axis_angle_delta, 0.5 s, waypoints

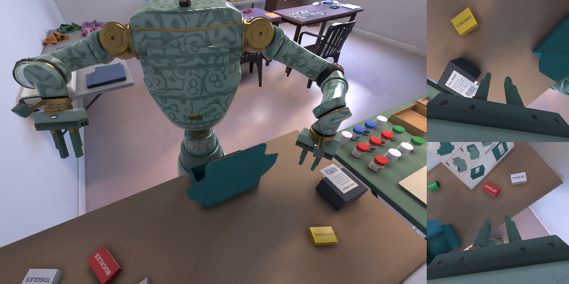R 416 -338 314, 49 0 -87, 0 -100 -1, 30. L 409 383 181, 6 -1 -100, -68 -73 -4, 30. Base. Camera 795 48 723, -69 3 -72, 6 100 -2

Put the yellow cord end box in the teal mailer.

right position: 0.1 0.0 -0.1; rotation: 0.47 0.88 -0.08 0.1
left position: 0.0 0.0 0.0
base: 3.3 1.2 -14.2
